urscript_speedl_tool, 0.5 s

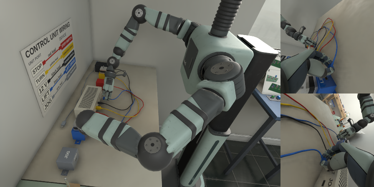R -119 624 736, -21 98 -6, 7 -4 -100, 9, tips 13 29 104, 20 49 105, 5 52 106, -8 36 47. L -131 625 488, -21 97 8, -21 3 -98, 9, tips 13 -28 104, 20 -49 105, 5 -52 105, -8 -37 46. Base. Camera 660, 7 61 79, 99 -11 0

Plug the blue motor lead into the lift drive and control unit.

speedl(in_tool([-0.013, -0.003, 0.005, 0.01, 0.02, 0.00]), a=5) # right
rq_move(255) # right
set_thumb([0.000, 0.000, 0.000]) # right
set_index([0.000, 0.000, 0.000]) # right
set_middle([0.000, 0.000, 0.000]) # right
set_ring([0.000, 0.000, 0.000]) # right
speedl(in_tool([-0.015, 0.006, 0.003, 0.00, 0.00, 0.00]), a=5) # left
rq_move(255) # left
set_thumb([0.000, 0.000, 0.000]) # left
set_index([0.000, 0.000, 0.000]) # left
set_middle([0.000, 0.000, 0.000]) # left
set_ring([0.000, 0.000, 0.000]) # left
set_base([0.000, 0.000, 0.000])
